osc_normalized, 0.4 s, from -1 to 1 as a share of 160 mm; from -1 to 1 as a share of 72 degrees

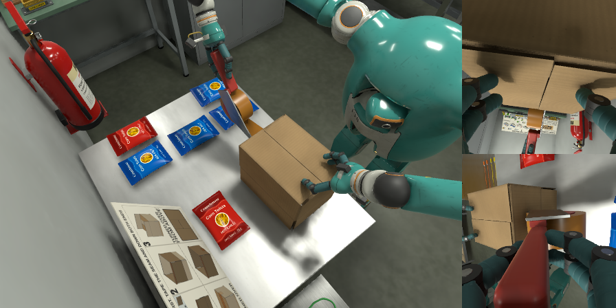R 455 -333 312, 9 64 -76, 7 -77 -64, 16, tips 0 -18 145, 12 14 146, -12 15 146. L 416 51 232, 2 -71 -70, 99 11 -8, 79, tips 0 48 145, 12 -50 146, -12 -47 147. Base. Camera 807 260 987, -26 -45 -86, -82 57 -4

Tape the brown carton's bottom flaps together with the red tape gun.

[-0.005, 0.021, -0.002, 0.111, 0.010, -0.004, 0.99, 0.000, 0.000, 0.000, 0.000, 0.006, 0.006, 0.000, 0.007, -0.001, 0.000, 0.000, 0.000, 0.000, 0.000, 0.000, -0.22, 0.000, 0.000, 0.000, 0.000, 0.000, 0.000, 0.000, 0.000, 0.000, 0.000, 0.000, 0.000]
